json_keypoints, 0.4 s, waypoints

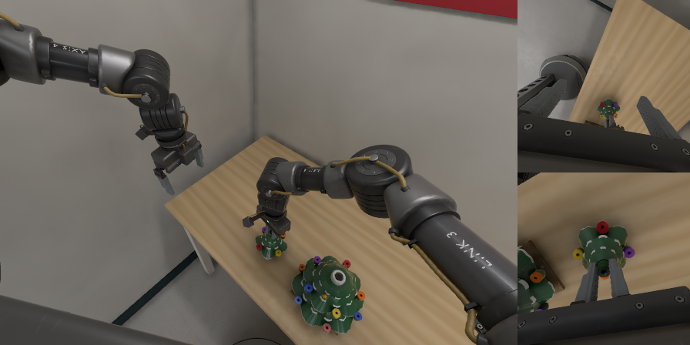R 496 43 109, 0 -1 -100, 65 76 0, 18. L 501 300 337, 0 0 -100, 94 -34 0, 110. Base. Camera 128 16 814, 66 13 -74, 19 -98 0
{"right": {"points": [495.6, 43.6, 228.7, 483.8, 28.5, 108.7, 508.3, 57.2, 108.7]}, "left": {"points": [501.2, 300.6, 457.5, 562.2, 278.0, 337.5, 440.1, 322.6, 337.4]}, "base": [0.0, 0.0, 0.000]}

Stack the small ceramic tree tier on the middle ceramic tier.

{"right": {"points": [480.0, 21.7, 293.6, 476.5, 7.6, 173.7, 484.1, 34.9, 173.6]}, "left": {"points": [501.1, 300.5, 457.5, 562.1, 277.9, 337.6, 440.0, 322.5, 337.4]}}
